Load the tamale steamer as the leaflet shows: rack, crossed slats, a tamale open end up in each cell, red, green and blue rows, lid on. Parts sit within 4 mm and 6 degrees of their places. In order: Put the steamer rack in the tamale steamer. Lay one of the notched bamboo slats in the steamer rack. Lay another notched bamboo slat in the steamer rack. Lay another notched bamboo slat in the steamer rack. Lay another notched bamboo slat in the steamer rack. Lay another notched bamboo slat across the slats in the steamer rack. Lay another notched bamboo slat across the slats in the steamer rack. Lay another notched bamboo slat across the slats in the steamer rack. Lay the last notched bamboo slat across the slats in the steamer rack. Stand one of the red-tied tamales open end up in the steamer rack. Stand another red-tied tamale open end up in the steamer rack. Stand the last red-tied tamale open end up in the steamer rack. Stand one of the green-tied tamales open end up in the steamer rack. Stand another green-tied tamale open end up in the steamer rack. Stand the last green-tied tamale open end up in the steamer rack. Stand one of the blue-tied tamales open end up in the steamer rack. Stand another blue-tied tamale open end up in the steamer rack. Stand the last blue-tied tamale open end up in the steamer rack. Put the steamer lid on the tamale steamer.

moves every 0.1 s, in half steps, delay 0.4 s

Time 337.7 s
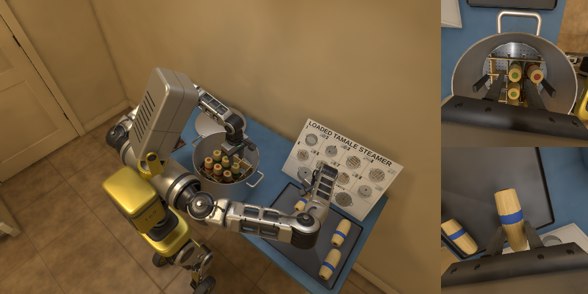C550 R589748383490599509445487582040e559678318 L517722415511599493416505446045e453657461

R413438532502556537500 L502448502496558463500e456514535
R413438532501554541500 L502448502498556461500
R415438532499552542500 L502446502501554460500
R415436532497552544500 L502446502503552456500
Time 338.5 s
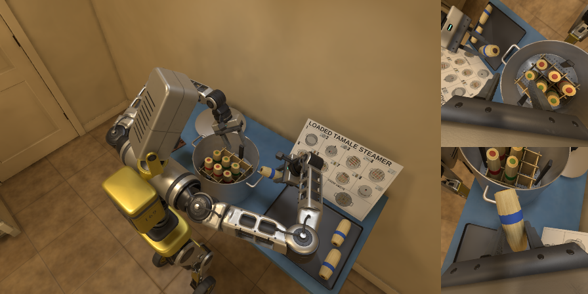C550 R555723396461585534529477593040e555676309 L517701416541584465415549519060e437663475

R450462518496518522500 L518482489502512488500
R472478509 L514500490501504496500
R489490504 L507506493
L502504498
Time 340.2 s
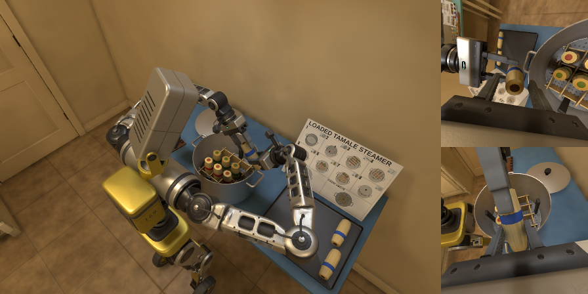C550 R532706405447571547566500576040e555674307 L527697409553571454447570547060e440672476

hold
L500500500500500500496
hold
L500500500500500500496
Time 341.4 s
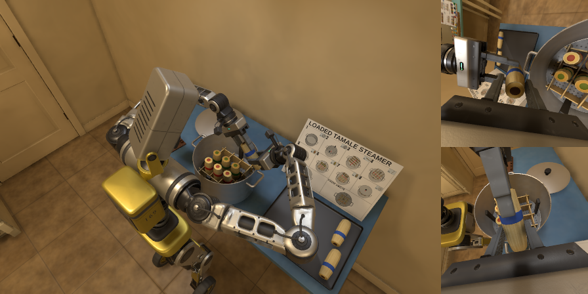C550 R532706405447571547566500576040e555674307 L528698409553571454446571546044e441672476

hold
R500500500498500500517 L500500500500500500500
hold
L500500500500500500496
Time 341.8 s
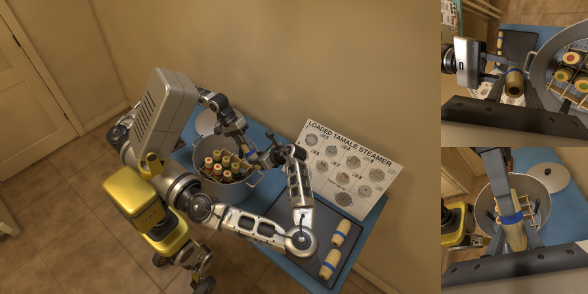C550 R532706405447570547566500576040e555674307 L528698409553571454446570547038e441672476

hold
R503498496 L500498500500500500506
R526484480 L500498500
R555472463500502502500 L498500502500498500500
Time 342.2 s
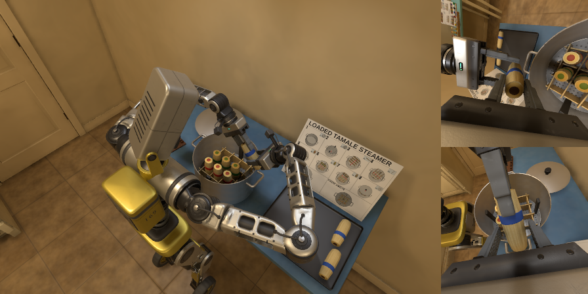C550 R532706405447571546566500576058e555674308 L528698409553571454446570547037e441672476

R575490454494508501500 L490502512497492508500
R583518453484516499500 L483506528495484517500e485486506
R580536461478522498500 L481506531494478523500e485478504
R571540465476526500500 L483506526494476525500
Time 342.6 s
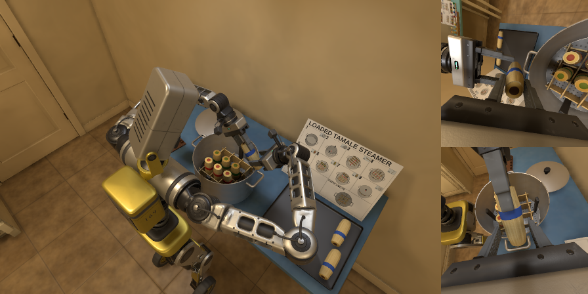C550 R538703401447571546566500575058e554675305 L528698409553571454446570547036e441672476

R567538467476528498500 L484506522496474526500
R566538469476530498500 L484506524496474526500
R564536468476530498500 L484506524496474526500
R564536468478530496500 L486506524496472524500
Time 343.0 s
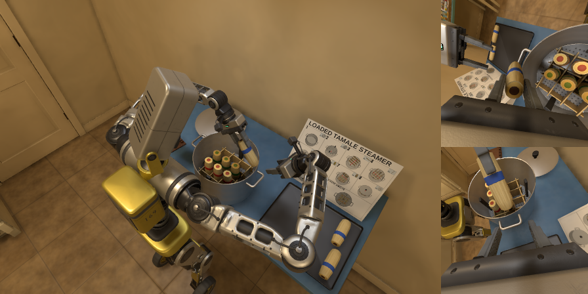C550 R553707393453576544575508566058e552677302 L524700414549577458432564537036e438669477

R566536469480530497500e498496500 L486504522498472524500
R566536469480532497500 L484504522498472524500
R566534471481532495500 L484506522498472522500
R564536468483532495500 L484506522501470520500e497476493
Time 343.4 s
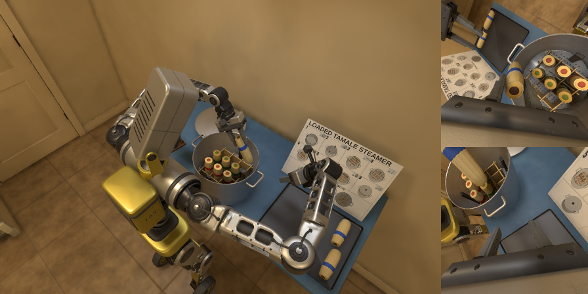C550 R567715386462584540587518545058e552678302 L521701419541584465415550519036e438666476

R566536469485532495500 L484504524501470520500e497474491
R566536469485532495500 L484502522501470520500
R566534469485534493500 L484504524503470521500
R566534469487534492500 L484504524503470521500
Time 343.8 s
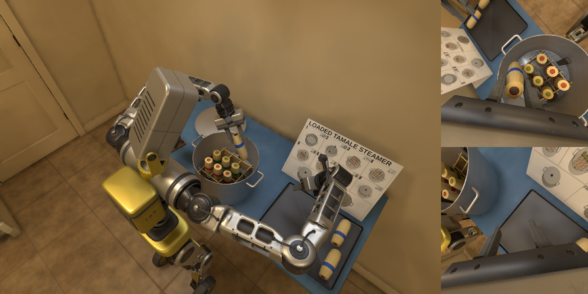C550 R581723379473590535596520521058e552678302 L518702424533590471406534499036e438662475

R564534468487534492500 L484504522503468519500
R566534469489534492500 L486504522503468517500
R566534469491534492500 L484504524505468517500
R566534469491536492500 L484504524505468517500e500480490
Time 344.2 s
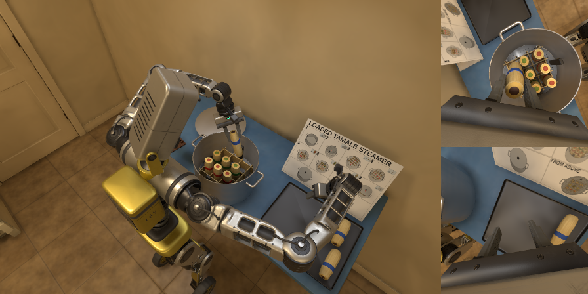C550 R596731372485594530598517494058e553678304 L514703429524595479404519478036e437658473

R564534468491536492500 L484504522505468517500e502480488
R567534467491534490500 L484504524508468515500
R568538467494534489500 L484504524508468514500
R566546469496532489500 L484502524508468514500
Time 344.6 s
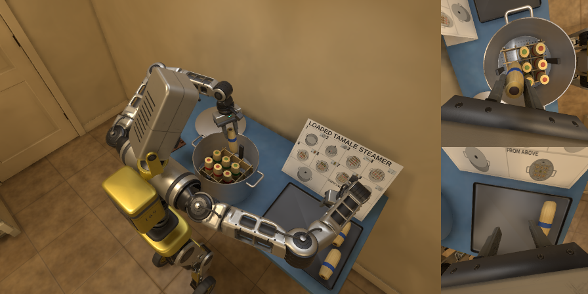C550 R610738365497597524594511468058e555678306 L511704434515598487411508456036e437655472

R548562478497522493500 L483504526508470514500
R528572489499512496500 L483504526508476512500
R511556494 L486504522505486507500
R502530498 L489502516
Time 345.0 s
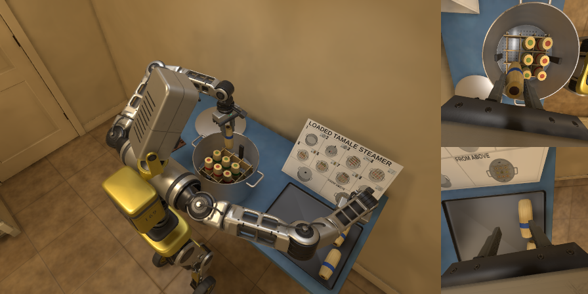C550 R626748357510598518582502442058e558679314 L507706439505600496426501433036e438651469

L492500509
R500502502500500500500
L500500500500500500500
hold
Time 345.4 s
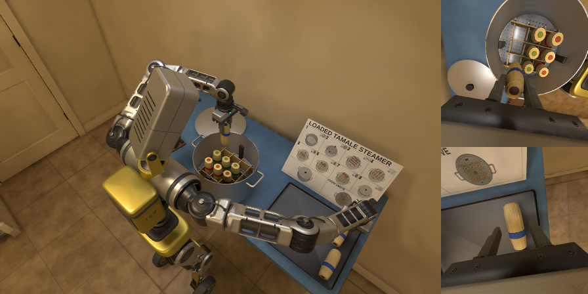C550 R630759355513598516578500438058e559683318 L504706444500600500434500425036e437650469

R498504500 L500504500
R498520500 L500532500502500498500e502504502
R498538500 L502564498e505516507
R498544500 L502584498502498498500e510528510
R500538500 L500588500e512534510
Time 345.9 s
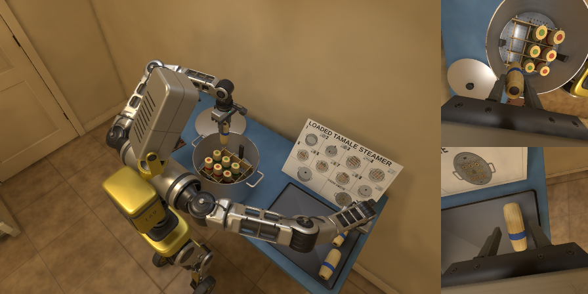C550 R630760355513598517578500438058e560684319 L504707444500600500434500425036e436650470

R500528500 L498574500500500500500
R500520500500502500496 L498560500
L500556500
L500556500
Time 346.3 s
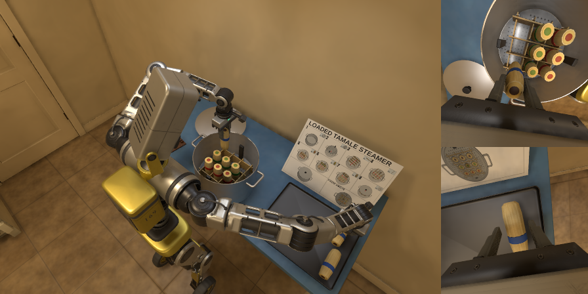C550 R629767355513598516578500438058e560687321 L504721444501600502435502424036e438655472

R500500500500500500496 L500546500
L500534500
R500500500500500500496 L500526500e506508499
L500520500e504504499
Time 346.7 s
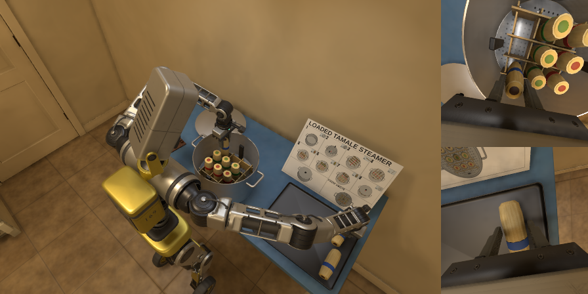C550 R629771355513598516578500437054e560689322 L504735444501600501435501424036e441662473

R500500500500500500496 L500510500e502500498
hold
R500500500500500500496 L500502498500500500510
L500502498500500500507
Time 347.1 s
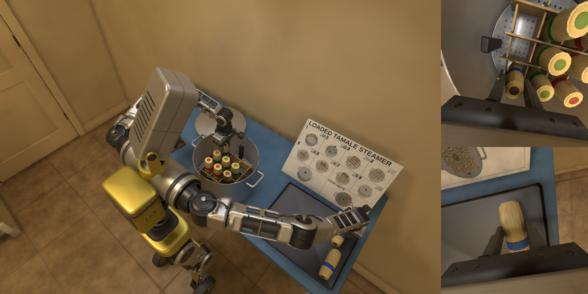C550 R629771355513598516578500437046e560689322 L504742444501600501435502424036e442665473

R500500500500500500496
hold
R500500500500500500506
hold
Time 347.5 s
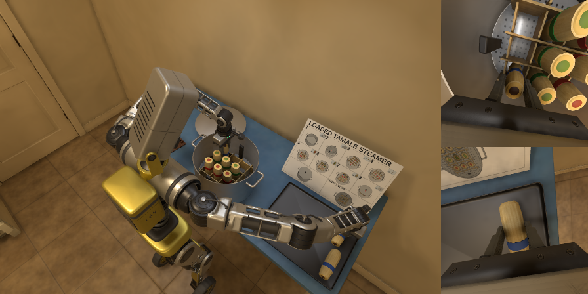C550 R629771355513598516578500437041e560689322 L504743444501600502435502424036e442664473

hold
hold
hold
R500470500 L500476502
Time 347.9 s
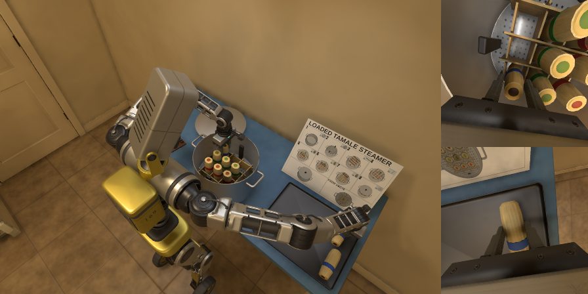C550 R629771355513598516578500437040e560689322 L504743444501600502435502424043e442665473

R498440502500496500500 L500450502498502500500
R485420508498482498500 L500426498497510495500
R467418517498464498500 L503414494493522491500
R456436523496448497500 L508422489491540484500e466480510
R451460524496438497500 L511438484488554478517e465496516
R453474525496434497500 L516448476486560473500e466508519
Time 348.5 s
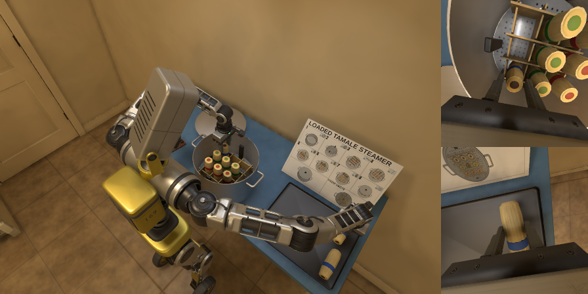C550 R629763355513598516580500439040e560686320 L504736444501600501434501425043e441662473

R456478523499432496500 L517450470489562470500e473514516
R454478523501432496500 L520452467494560466500e477516514
R454476523501434496500 L522454463494558464500e486518512
R456476523501434494500 L523458461496558463500e490520510
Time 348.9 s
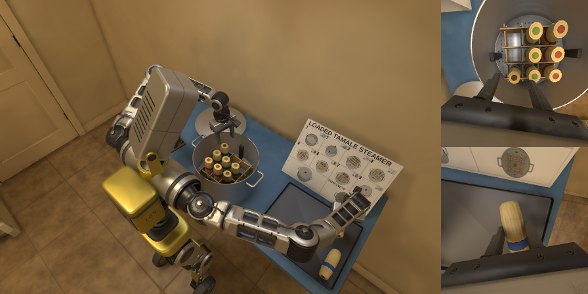C550 R619751360508598518597497475040e557681311 L506720442514599491414507450060e434659476

R456478523503432494500 L523460461500556462500e492520509
R454476523503432494500 L523460459503554458500e497522508
R454476523505434493500 L523458457503552456500e497524508
R454476523507434493500 L523456459506550454500e499522506
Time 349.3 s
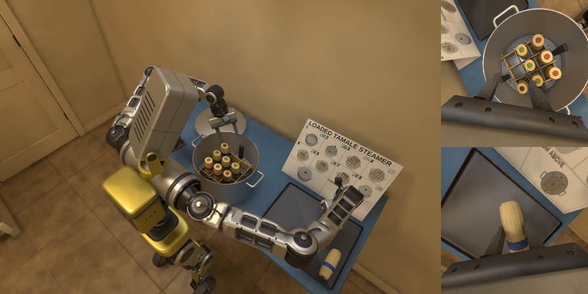C550 R610746365502598521596493525040e555680307 L510710434530592475405529491060e429662479

R453478525507434493500 L523456459508546455500
R455476525507434493500 L524452455506536465500
R456476523508434491500 L524452453504522476500
R456476521510434491500 L518464465502510486500
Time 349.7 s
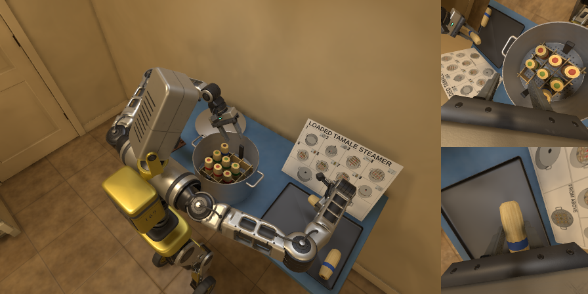C550 R600741370496597523572487569040e554680305 L515701425545581462422556528060e428667480

R456476521512434492500 L509482481
R454476523512434492500 L503492494500500500500
R453476525514434490500 L500498498
R453476525516436491500e498492500
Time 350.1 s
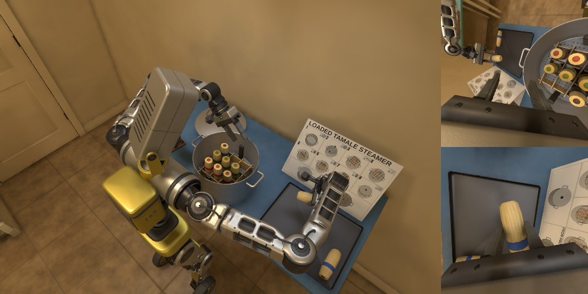C550 R589735376489596525523478595040e553680303 L521691415553571454446571546060e432668479

R454476523516436491500e500488502
R456476523516436489500
R456478523516436489500
R454476523518436489500
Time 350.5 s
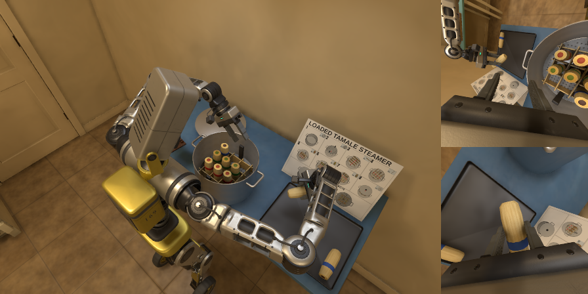C550 R579730381483595528474468591040e553679303 L521690414553571454447571546060e433667479

R454476523520436487500
R456476523520436487500
R456476523520438487500
R454476523522438488500
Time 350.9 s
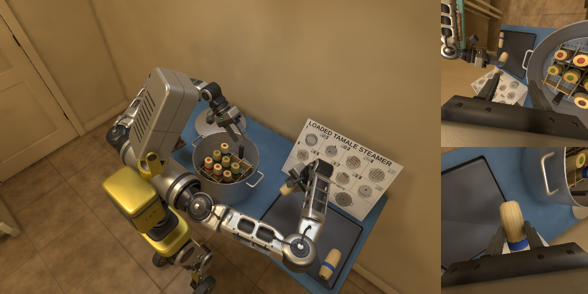C550 R569725386477593530433463564040e553678303 L521690414553571454446571546060e433667479

R456476523522438488500
R456474523524438488500
R456476523525440486500
R454476521527440486500
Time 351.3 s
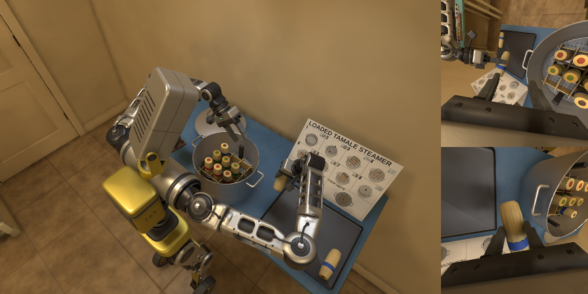C550 R560721390472591531410464526040e554678304 L521690414553571454446571546060e433667479

R454476523527440486500e504490511
R453474525529440485500e504486513
R451472524529442485500
R445470527524450488500
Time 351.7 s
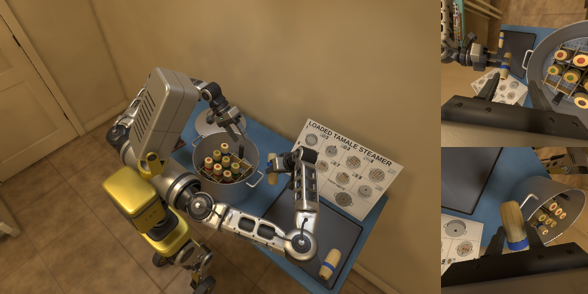C550 R551716395467588533407473477040e555677307 L521690414553571454446571546060e433667479

R442470529520462491500
R458478521513478494500
R476488512
R491494505502498500500
